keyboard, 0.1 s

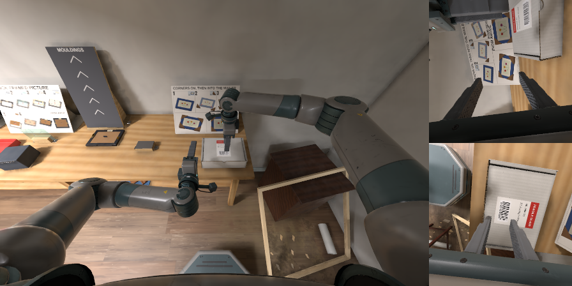R 61 571 494, 0 100 0, -1 0 100, 41. L -90 530 420, -1 26 97, 1 97 -26, 80. Base. Head 0 48. Camera 711, 0 75 67, 100 0 0

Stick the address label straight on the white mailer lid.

R> d12 r14 s3 z27
